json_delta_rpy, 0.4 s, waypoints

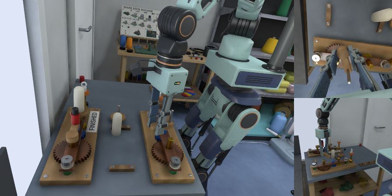R 431 361 120, 0 0 -100, 38 -93 0, 30. Base. Camera 572 824 447, -19 -87 -46, -98 14 15

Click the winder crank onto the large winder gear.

{"arm": {"position": {"x": -12.8, "y": 4.1, "z": 0.5}, "rotation": {"roll": 0.0, "pitch": -0.1, "yaw": 17.1}, "grip": 0.14}}
